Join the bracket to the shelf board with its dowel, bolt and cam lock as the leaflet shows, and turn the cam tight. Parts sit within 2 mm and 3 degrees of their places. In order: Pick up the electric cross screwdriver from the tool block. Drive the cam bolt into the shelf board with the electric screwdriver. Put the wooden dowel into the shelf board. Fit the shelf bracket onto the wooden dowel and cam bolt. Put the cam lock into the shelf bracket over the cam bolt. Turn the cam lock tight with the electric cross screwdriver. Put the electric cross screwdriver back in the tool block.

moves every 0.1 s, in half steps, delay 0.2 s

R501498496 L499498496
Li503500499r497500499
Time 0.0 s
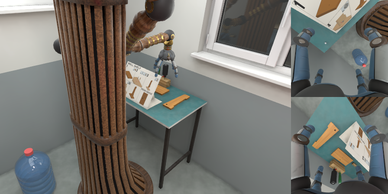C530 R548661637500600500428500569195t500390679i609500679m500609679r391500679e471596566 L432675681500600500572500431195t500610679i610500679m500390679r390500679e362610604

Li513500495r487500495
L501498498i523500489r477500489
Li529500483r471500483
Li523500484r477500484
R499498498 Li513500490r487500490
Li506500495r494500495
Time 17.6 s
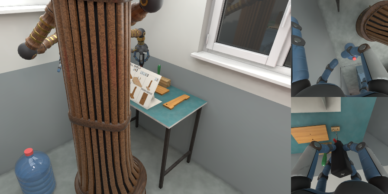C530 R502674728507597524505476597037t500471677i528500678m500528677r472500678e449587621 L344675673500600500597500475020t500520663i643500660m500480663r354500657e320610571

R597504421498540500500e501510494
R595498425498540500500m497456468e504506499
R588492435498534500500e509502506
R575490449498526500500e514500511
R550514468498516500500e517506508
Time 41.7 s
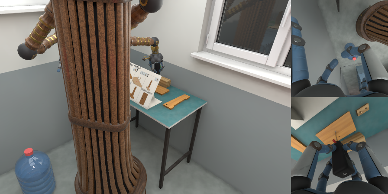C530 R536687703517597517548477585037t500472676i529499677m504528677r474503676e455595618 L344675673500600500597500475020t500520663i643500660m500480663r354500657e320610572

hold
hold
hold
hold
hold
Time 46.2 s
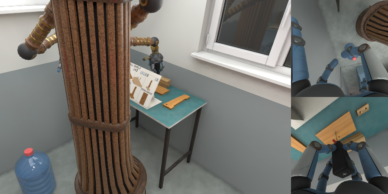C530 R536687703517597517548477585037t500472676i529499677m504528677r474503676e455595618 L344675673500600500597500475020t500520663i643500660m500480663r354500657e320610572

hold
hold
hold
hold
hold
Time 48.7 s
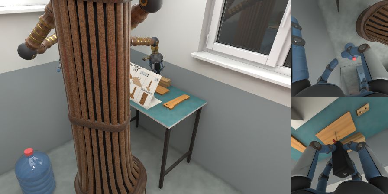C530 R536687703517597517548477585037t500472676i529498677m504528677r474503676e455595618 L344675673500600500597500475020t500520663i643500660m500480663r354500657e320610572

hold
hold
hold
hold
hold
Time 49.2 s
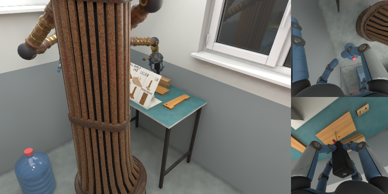C530 R536687703517597517548477585037t500472676i529498677m504528677r474503676e455595618 L344675673500600500597500475020t500520663i643500660m500480663r354500657e320610572

hold
hold
hold
hold
hold
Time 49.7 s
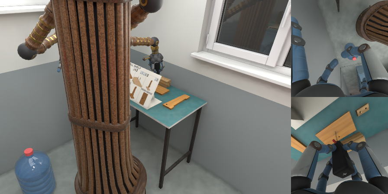C530 R536687703517597517548477585037t500472676i529498677m504528677r474503676e455595618 L344675673500600500597500475020t500520663i643500660m500480663r354500657e320610572

hold
hold
hold
hold
hold
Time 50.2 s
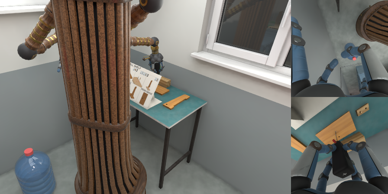C530 R536687703517597517548477585037t500472676i529498677m504528677r474503676e455595618 L344675673500600500597500475020t500520663i643500660m500480663r354500657e320610572

hold
hold
hold
hold
hold
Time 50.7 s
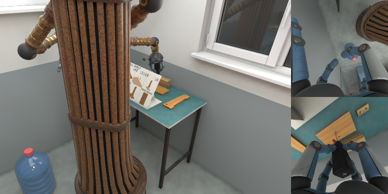C530 R536687703517597517548477585037t500472676i529498677m504528677r474503676e455595618 L344675673500600500597500475020t500520663i643500660m500480663r354500657e320610572

hold
hold
hold
hold
hold
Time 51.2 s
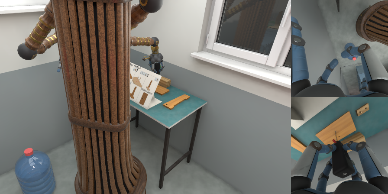C530 R536687703517597517548477585037t500472676i529498677m504528677r474503676e455595618 L344675673500600500597500475020t500520663i643500660m500480663r354500657e320610572

hold
hold
hold
hold
hold
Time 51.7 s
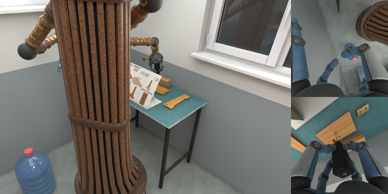C530 R536687703517597517548477585037t500472676i529498677m504528677r474503676e455595618 L344675673500600500597500475020t500520663i643500660m500480663r354500657e320610572

hold
hold
hold
hold
hold
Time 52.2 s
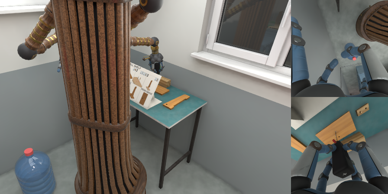C530 R536687703517597517548477585037t500472676i529498677m504528677r474503676e455595618 L344675673500600500597500475020t500520663i643500660m500480663r354500657e320610572

hold
hold
hold
hold
hold
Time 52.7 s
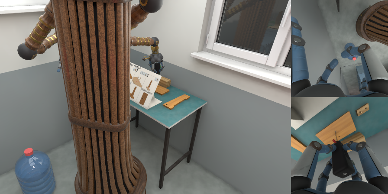C530 R536687703517597517548477585037t500472676i529498677m504528677r474503676e455595618 L344675673500600500597500475020t500520663i643500660m500480663r354500657e320610572

hold
hold
hold
hold
hold
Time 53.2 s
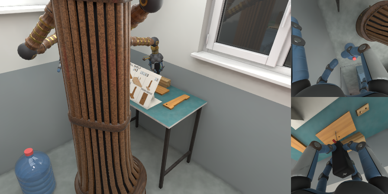C530 R536687703517597517548477585037t500472676i529498677m504528677r474503676e455595618 L344675673500600500597500475020t500520663i643500660m500480663r354500657e320610572

hold
hold
hold
hold
hold
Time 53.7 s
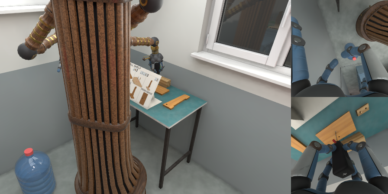C530 R536687703517597517548477585037t500472676i529498677m504528677r474503676e455595618 L344675673500600500597500475020t500520663i643500660m500480663r354500657e320610572

hold
hold
hold
hold
hold
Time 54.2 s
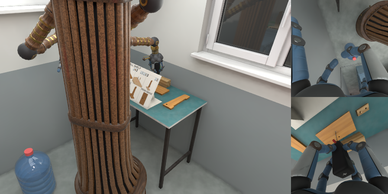C530 R536687703517597517548477585037t500472676i529498677m504528677r474503676e455595618 L344675673500600500597500475020t500520663i643500660m500480663r354500657e320610572

hold
hold
hold
hold
hold
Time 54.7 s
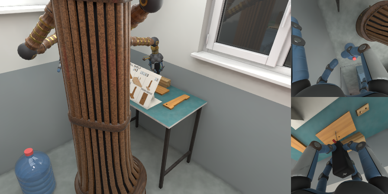C530 R536687703517597517548477585037t500472676i529498677m504528677r474503676e455595618 L344675673500600500597500475020t500520663i643500660m500480663r354500657e320610572

hold
hold
hold
hold
hold
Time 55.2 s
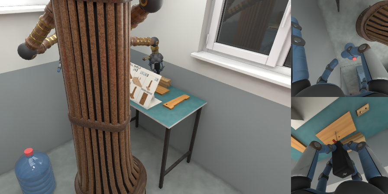C530 R536687703517597517548477585037t500472676i529498677m504528677r474503676e455595618 L344675673500600500597500475020t500520663i643500660m500480663r354500657e320610572

hold
hold
hold
hold
hold
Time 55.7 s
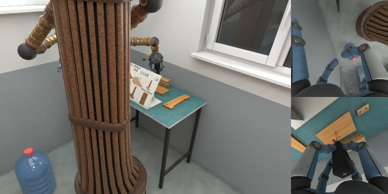C530 R536687703517597517548477585037t500472676i529498677m504528677r474503676e455595618 L344675673500600500597500475020t500520663i643500660m500480663r354500657e320610572

hold
hold
hold
hold
hold
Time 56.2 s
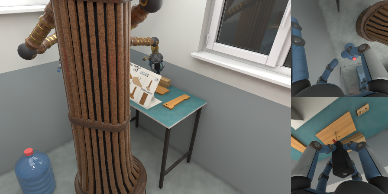C530 R536687703517597517548477585037t500472676i529498677m504528677r474503676e455595618 L344675673500600500597500475020t500520663i643500660m500480663r354500657e320610572

hold
hold
hold
hold
hold
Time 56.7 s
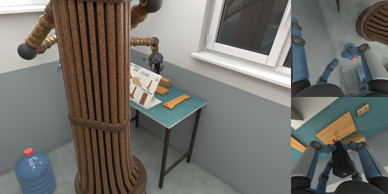C530 R536687703517597517548477585037t500472676i529498677m504528677r474503676e455595618 L344675673500600500597500475020t500520663i643500660m500480663r354500657e320610572

hold
hold
hold
hold
hold
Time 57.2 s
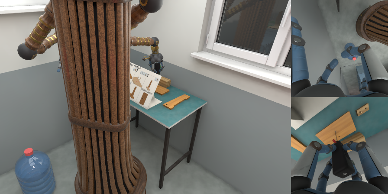C530 R536687703517597517548477585037t500472676i529498677m504528677r474503676e455595618 L344675673500600500597500475020t500520663i643500660m500480663r354500657e320610572

hold
hold
hold
hold
hold
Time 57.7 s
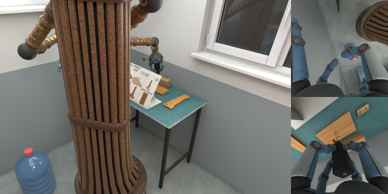C530 R536687703517597517548477585037t500472676i529498677m504528677r474503676e455595618 L344675673500600500597500475020t500520663i643500660m500480663r354500657e320610572

hold
hold
hold
hold
hold
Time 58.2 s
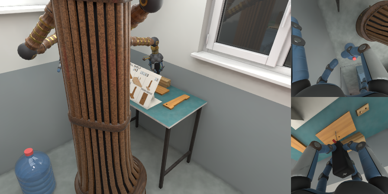C530 R536687703517597517548477585037t500472676i529498677m504528677r474503676e455595618 L344675673500600500597500475020t500520663i643500660m500480663r354500657e320610572

hold
hold
hold
hold
hold
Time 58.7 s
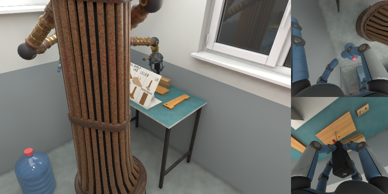C530 R536687703517597517548477585037t500472676i529498677m504528677r474503676e455595618 L344675673500600500597500475020t500520663i643500660m500480663r354500657e320610572

hold
hold
hold
hold
hold
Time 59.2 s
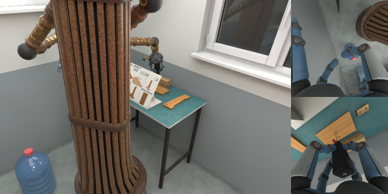C530 R536687703517597517548477585037t500472676i529498677m504528677r474503676e455595618 L344675673500600500597500475020t500520663i643500660m500480663r354500657e320610572

hold
hold
hold
R502518492
R502514492
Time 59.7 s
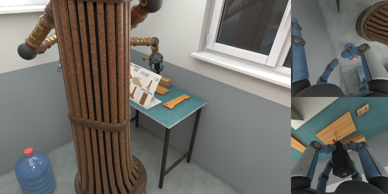C530 R536687703517597517548477585037t500472676i529498677m504528677r474503676e455595618 L344675673500600500597500475020t500520663i643500660m500480663r354500657e320610572

R503512495
R503508495
hold
hold
hold
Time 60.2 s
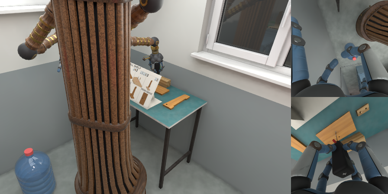C530 R536687703517597517548477585037t500472677i529498678m504528677r474503676e454595618 L344675673500600500597500475020t500520663i643500660m500480663r354500657e320610572

hold
hold
R503508497
hold
hold
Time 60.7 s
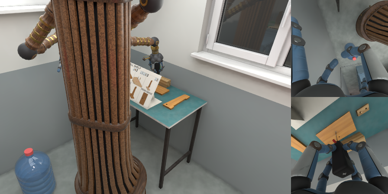C530 R536687703517597517548477585037t500472677i529498678m504528677r474503676e454595618 L344675673500600500597500475020t500520663i643500660m500480663r354500657e320610571

hold
hold
hold
hold
hold
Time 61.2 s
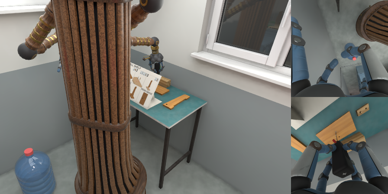C530 R536687703517597517548477585037t500472677i529498678m504528677r474503676e454595618 L344675673500600500597500475020t500520663i643500660m500480663r354500657e320610571

hold
hold
hold
hold
hold
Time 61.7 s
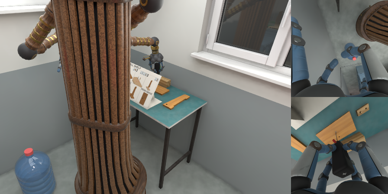C530 R536687703517597517548477585037t500472677i529498678m504528677r474503676e454595618 L344675673500600500597500475020t500520663i643500660m500480663r354500657e320610571

hold
hold
R501504496
R501500494
R503498497
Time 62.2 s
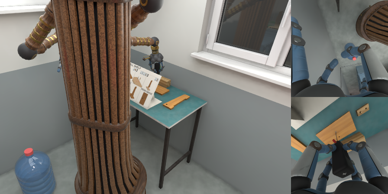C530 R536687703517597517548477585037t500472677i529498678m504528677r474503676e454595618 L344675673500600500597500475020t500520663i643500660m500480663r354500657e320610571

hold
R501500496
hold
hold
hold
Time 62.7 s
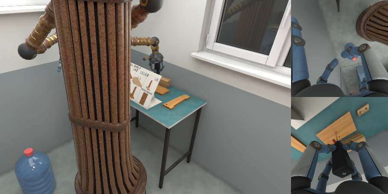C530 R537686703516597517548477585037t500471677i529498678m504528677r474503676e454595618 L344675673500600500597500475020t500520663i643500660m500480663r354500657e320610571

R503500497500500502500
R503500495501500504500
R503500495501500504500
R503500497499500504500
R503500497499500506500
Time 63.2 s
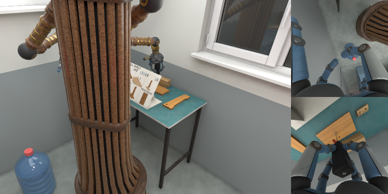C530 R537686702515597518548477585037t500471677i529498678m504528677r474503676e454595618 L344675673500600500597500475020t500520663i643500660m500480663r354500657e320610571

hold
R503500497501500504500i453502465m495455468r542498469
R501500496
hold
hold
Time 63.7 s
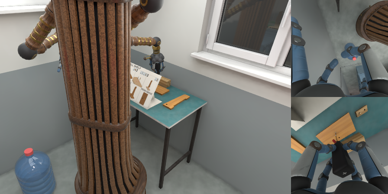C530 R537686702512598518549478585037t500471677i529498678m505528677r474503676e455595619 L344675673500600500597500475020t500520663i643500660m500480663r354500657e320610571

hold
R498502498
R496502499
R494502499
R494502499
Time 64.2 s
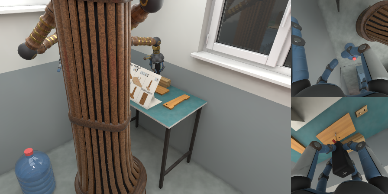C530 R537686702512598518549478585037t500472677i529498678m505528677r475503676e455595619 L344675673500600500597500475020t500520663i643500660m500480663r354500657e320610571

hold
hold
hold
hold
hold
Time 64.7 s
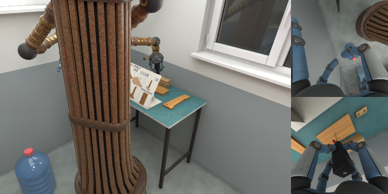C530 R536686702513598518549478585037t500472677i530498678m505528677r475503676e455595618 L344675673500600500597500475020t500520663i643500660m500480663r354500657e320610571

hold
hold
hold
hold
hold
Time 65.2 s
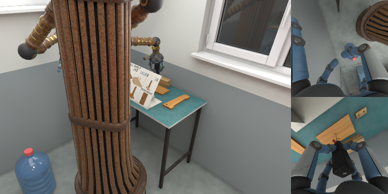C530 R536687702512598518549479585037t500471677i529498678m505528677r475503676e455595619 L344675673500600500597500475020t500520663i643500660m500480663r354500657e320610571

R505500497502500502500
R507500497i452503465r542497470
R509500496502500502500
R509500498
R507500497502500502500
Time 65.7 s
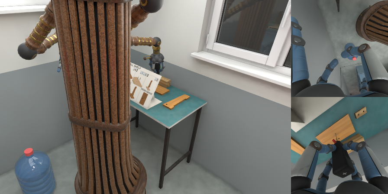C530 R536687702510598518549479585037t500471677i529498678m504528677r474503676e456595619 L344675673500600500597500475020t500520663i643500660m500480663r354500657e320610571

R503500497502500500500
hold
hold
hold
R500500498
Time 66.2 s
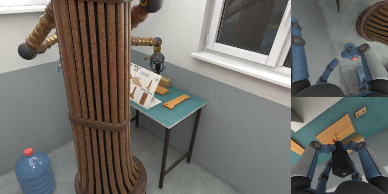C530 R537687702509598519549479584037t500471677i529498678m504528677r474503676e456595619 L344675673500600500597500475020t500520663i643500660m500480663r354500657e320610571

hold
hold
R501506496
R501510494
R502514492
R502516492
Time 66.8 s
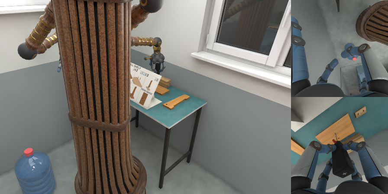C530 R537687702510598519549478584037t500472677i529498678m504528677r474503676e456595619 L344675673500600500597500475020t500520663i643500660m500480663r354500657e320610571

hold
R503516495
hold
R503518495
hold
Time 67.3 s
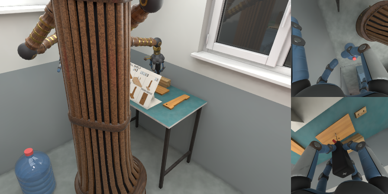C530 R537687701510597520549478584036t500472677i529498678m505528677r475503676e456596619 L344675673500600500597500475020t500520663i643500660m500480663r354500657e320610572

hold
hold
hold
R501516496
hold
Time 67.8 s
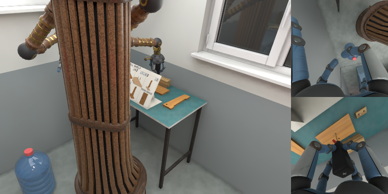C530 R537688701510597520549478585036t500472677i530497678m505528677r475504676e456596618 L344675673500600500597500475020t500520663i643500660m500480663r354500657e320610572

hold
R503516495
hold
R501516496
hold
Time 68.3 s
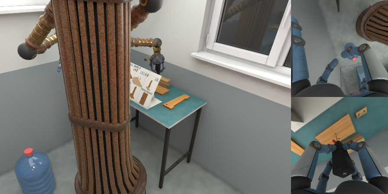C530 R537688701510597520548478585036t500472677i530497678m506528677r475504676e456596618 L344675673500600500597500475020t500520663i643500660m500480663r354500657e320610572

hold
hold
hold
R503516495
hold
